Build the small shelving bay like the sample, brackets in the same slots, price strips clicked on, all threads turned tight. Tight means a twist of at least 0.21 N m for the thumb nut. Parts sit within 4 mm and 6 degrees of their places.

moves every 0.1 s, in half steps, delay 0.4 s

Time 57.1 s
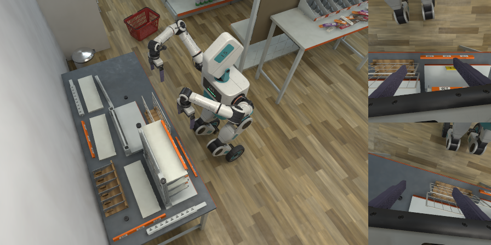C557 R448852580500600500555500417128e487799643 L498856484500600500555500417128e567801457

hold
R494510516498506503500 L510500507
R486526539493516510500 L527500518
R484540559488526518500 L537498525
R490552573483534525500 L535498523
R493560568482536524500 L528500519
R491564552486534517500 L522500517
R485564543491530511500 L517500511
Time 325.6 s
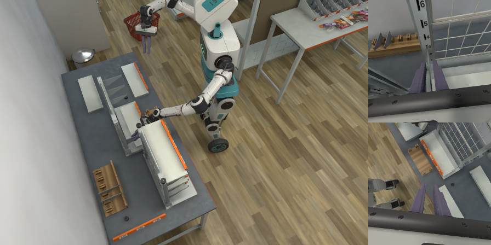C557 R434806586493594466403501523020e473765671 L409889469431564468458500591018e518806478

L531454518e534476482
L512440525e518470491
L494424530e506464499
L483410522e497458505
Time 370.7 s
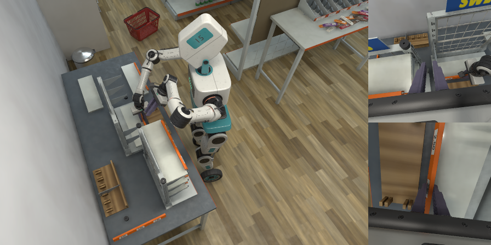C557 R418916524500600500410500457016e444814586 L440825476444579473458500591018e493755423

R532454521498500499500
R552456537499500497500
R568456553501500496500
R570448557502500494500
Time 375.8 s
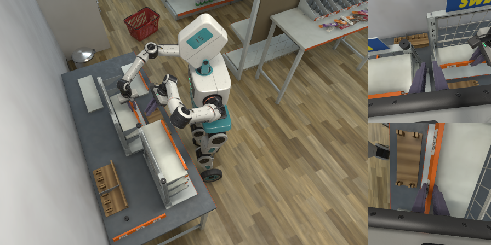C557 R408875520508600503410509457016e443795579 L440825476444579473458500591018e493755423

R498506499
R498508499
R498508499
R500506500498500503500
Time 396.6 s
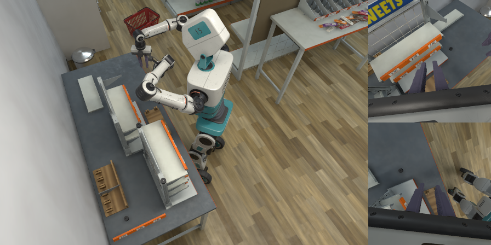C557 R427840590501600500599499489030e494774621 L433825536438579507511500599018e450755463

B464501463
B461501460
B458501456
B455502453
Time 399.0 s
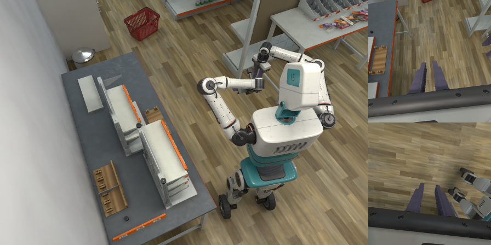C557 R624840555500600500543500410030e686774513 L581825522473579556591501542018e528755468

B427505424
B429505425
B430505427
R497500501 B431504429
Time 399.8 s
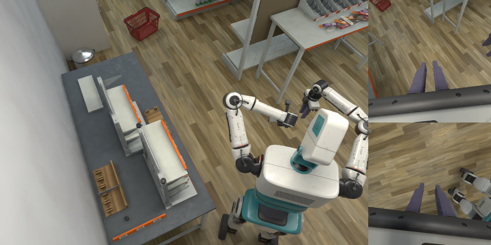C557 R681840478500600500497500400030e718774413 L629825468501579562600501497018e557755445

B441504438
B443503441
B446502444
R499500502 B449502447
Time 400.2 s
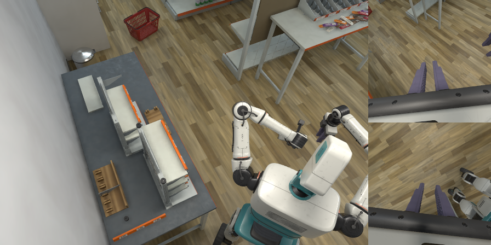C557 R694840436500600500476500403030e717774365 L641824438514578560597501476018e565755430

L499502502 B452502450
B455502453
L499500502 B458502457
B462502461
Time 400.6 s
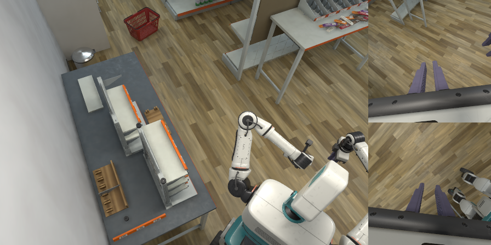C557 R698840399500600500459500409030e707774325 L646824410525578557591501458018e570755417

B466501464
B469501467
B472501471
R499500502 B476500476
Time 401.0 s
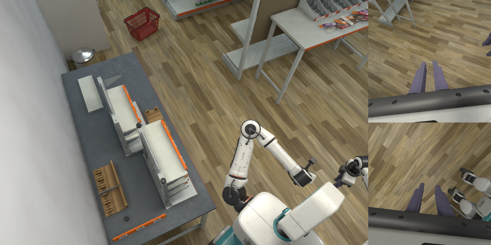C557 R696840369500600500446500416030e694774294 L646825388533578552584501446018e572755405

L499500502 B480500480
B484500483
R501502503 L499502502 B488500487
B493500492
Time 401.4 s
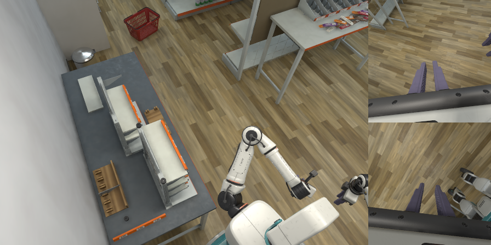C557 R692840349500600500437500422030e683774274 L644825372539578549578501437018e573755397

B497500496
B499500502
L502500501 B500500512
B500500523
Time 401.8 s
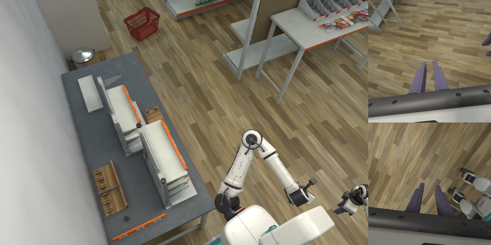C557 R689840338500600500433500425030e676774265 L642825364541578546574500433018e573755393

B500500534
R499500502 L499500502 B500500544
R499500502 B500500553
L497500501 B499500560
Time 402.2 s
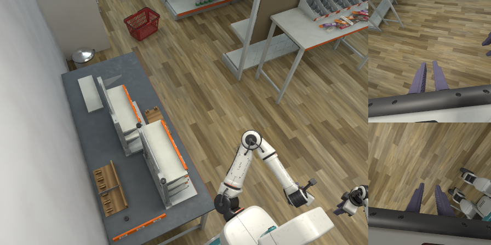C557 R689840339500600500434500425030e675774265 L641825364541578547575501434018e571755393

R499500502 L497500501 B499500567
L497500501500498500500 B500500572
B500500575
R499500502 B500500577
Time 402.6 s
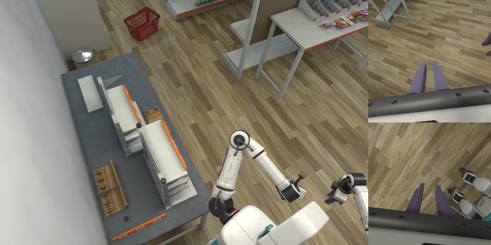C557 R680840354500600499444500417030e676774280 L629825374534579551583500444018e556755393

B500500577
B500500575
B500500572
B500500567
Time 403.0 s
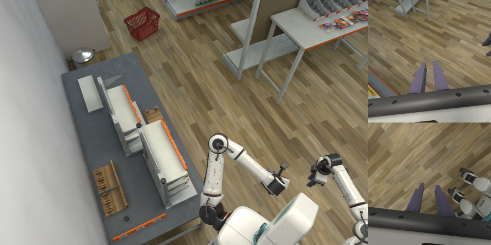C557 R660840377500600499464499407030e673774304 L607825385522579558593500464018e532755388

B500500560
R503500499 B500500552
L503500499 B500500543
B500500533
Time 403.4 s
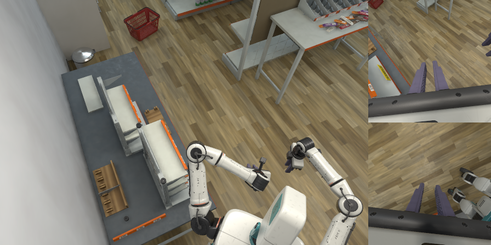C557 R635840396500600499486499401030e664774328 L581825391508579561599500486018e507755377

R501500498 B500500523
B500500512
R503500499 L502500501
hold
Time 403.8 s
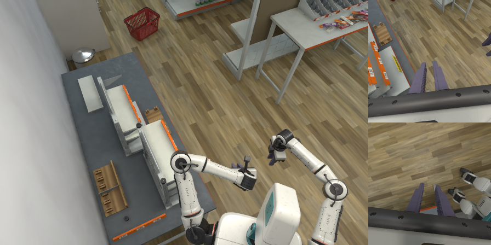C557 R615840406501600499502499400030e655774343 L563825392498579562600500503018e492755366

hold
L500500500
hold
L500500500500502500500
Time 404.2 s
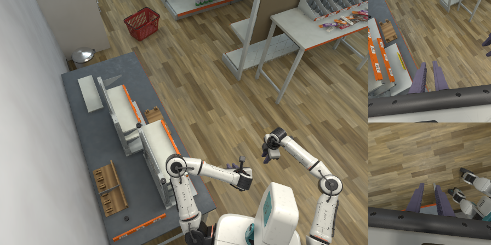C557 R609840408501600500507500400030e653774347 L558825392495579562600500507018e489755362

hold
hold
B501500502
B509500512
B522501530
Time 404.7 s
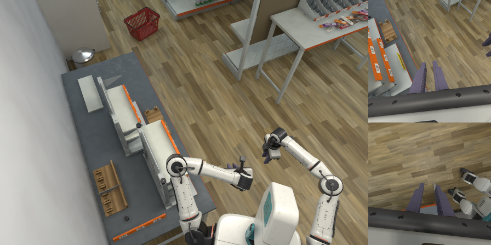C557 R609840408500600500507500400030e653774347 L558825392495579562600501507018e489755362

R497502505 B533501546
L496504507 B539502554
B538502553
B531501543
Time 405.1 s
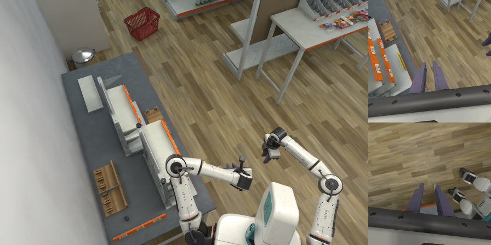C557 R608840409500600500508500400030e652774349 L557824393495578562600500508018e488755363

B518500526
L504498498
R505498496
hold
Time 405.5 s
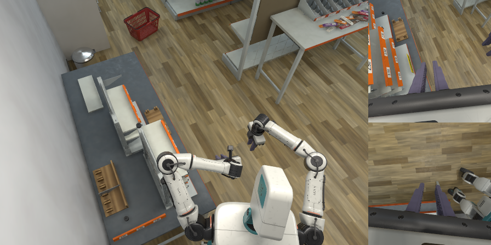C557 R589840430501600500523499403030e642774377 L541825406486579560597500523018e478755365

hold
hold
hold
hold
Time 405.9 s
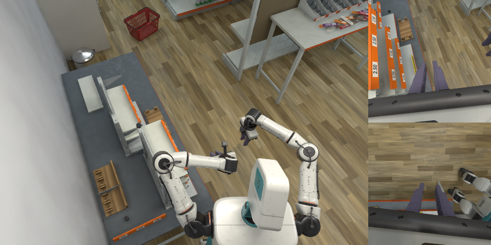C557 R584840435501600500528499404030e639774385 L537825410483579559596500527018e475755366

L467490502499496494500
L432480505497490491500
L411468507495490487500
L405460508495490487500
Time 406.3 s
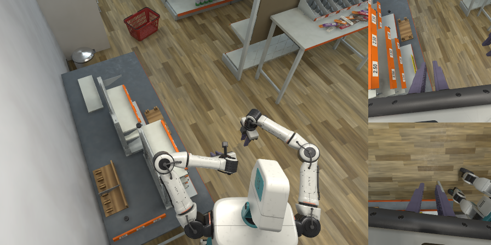C557 R584840435501600500528500404030e639774385 L537825409483579559596500527018e475755366

L402458509496490488500e417538430
L402460509495490489500e430538431
L400460510495490489500
L398462508495490489503
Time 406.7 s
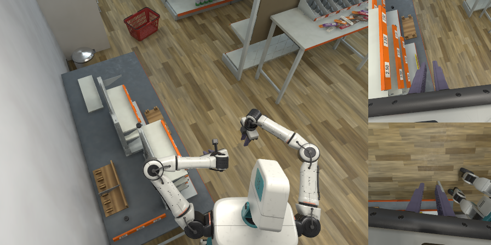C557 R584840435500600500528500404030e639774385 L524821410485581557595495532018e461760358

L398466508494490491500
L396468507494488491504
L396472505494486491500
L394476503494486494506e482524469
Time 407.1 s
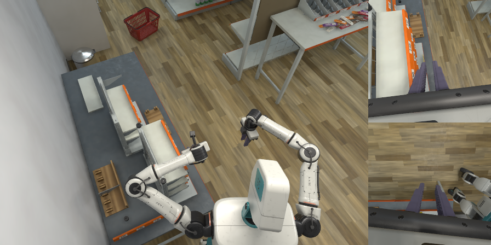C557 R584840435500600500528500404030e639774385 L503811413489584553591487539018e444770343

L394482503493484496500e488516475
L392488502493484496500e491516482
L392496500493482496500e493514486
L390504496492478497503
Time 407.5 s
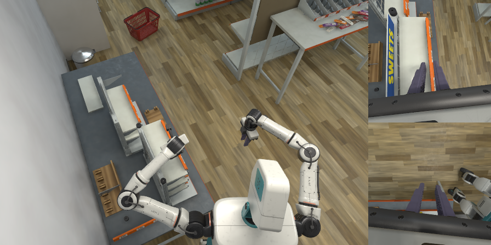C557 R584840435500600500528500404030e639774385 L480804414492588548586482547022e437779334

L391512494491476499500
L389520493492476502500
L391530490492474502500
L395540487492470504500
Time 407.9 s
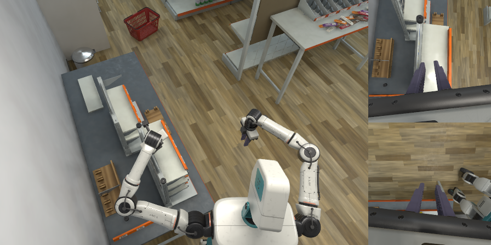C557 R584840435500600500528500404030e639774385 L456802414491590542579481558024e435782329

L400552484491468506500
L406558482493466507500
L412566480493466510500
L417574476493466510500
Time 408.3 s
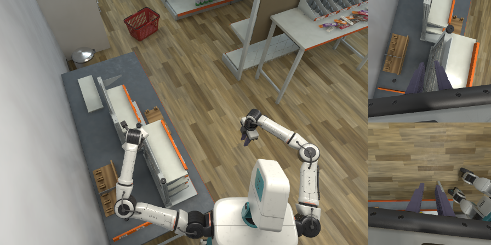C557 R584840435500600500528500404030e639774385 L432806412486593534567484573027e434785328

L425578476493464510500
L429582476495464511500
L435586475496464514500
L441590473496464514500
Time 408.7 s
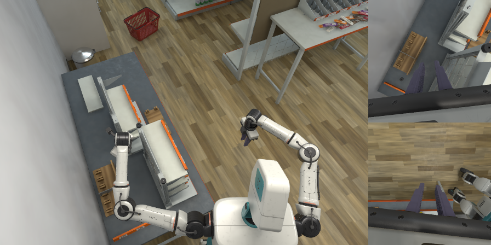C557 R584840435500600500528500404030e639774385 L411819408474594523547492588027e433790327

L446592473496464514500e502506501
L450594474497466512500
L455594474498466513500
L460598473497468515500
